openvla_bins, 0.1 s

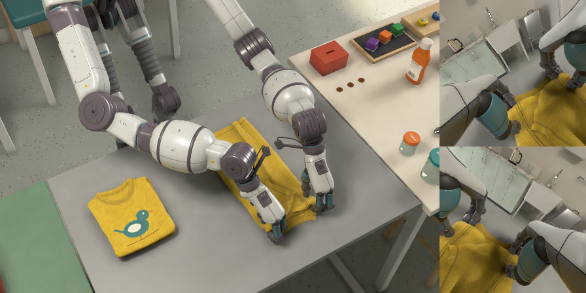R 146 233 1615, 4 59 81, 60 64 -49, 26, tips 22 37 152, 30 82 154, 6 84 154. L 283 163 1670, -5 63 78, -47 -70 53, 34, tips 21 -31 153, 30 -86 154, 6 -86 155. Base. Camera 1432, -1 -62 -78

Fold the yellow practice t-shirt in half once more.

128 127 128 128 128 128 70 128 127 129 128 128 128 128 128 128 127 128 129 128 128 128 71 128 126 127 128 128 128 128 128 128 128 128 128
